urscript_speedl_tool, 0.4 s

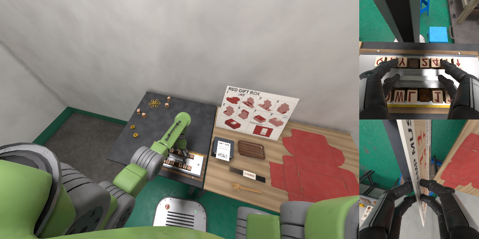R 656 425 -214, 34 93 -15, 0 16 99, 0, tips 18 -7 146, 18 7 146, -18 7 146, -18 -6 146. L -27 799 272, -16 82 -55, -96 0 28, 88, tips 18 52 147, 18 -51 147, -18 -50 146, -18 50 146. Base. Head 8 55. Camera 1673, 0 82 57, 100 0 0

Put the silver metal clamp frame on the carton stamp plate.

speedl(in_tool([0.000, 0.000, 0.000, 0.00, 0.00, 0.00]), a=5) # right
rq_move(254) # right
set_thumb([0.000, 0.000, 0.000]) # right
set_index([0.000, 0.000, 0.000]) # right
set_middle([0.000, 0.000, 0.000]) # right
set_ring([0.000, 0.000, 0.000]) # right
speedl(in_tool([0.000, 0.000, 0.000, 0.00, 0.00, 0.00]), a=5) # left
rq_move(31) # left
set_thumb([0.000, 0.012, 0.000]) # left
set_index([0.000, -0.010, 0.000]) # left
set_middle([0.000, -0.038, 0.016]) # left
set_ring([0.000, 0.038, 0.016]) # left
set_base([0.000, 0.000, 0.000])
set_head([0.00, 0.00])
